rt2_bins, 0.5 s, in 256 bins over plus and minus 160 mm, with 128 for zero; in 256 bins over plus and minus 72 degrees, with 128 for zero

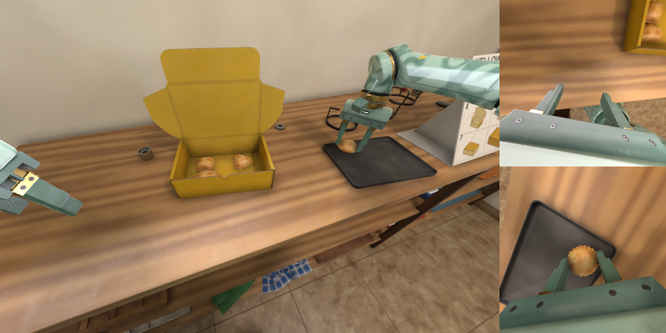R 603 -381 50, -11 10 -99, 70 72 0, 52. L 409 261 160, 17 0 -99, -16 -99 -3, 70. Base. Camera 237 -12 366, 70 -11 -70, -15 -99 0

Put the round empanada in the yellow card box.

0 128 128 146 128 128 128 143 128 128 128 128 128 128 93 128 128 128
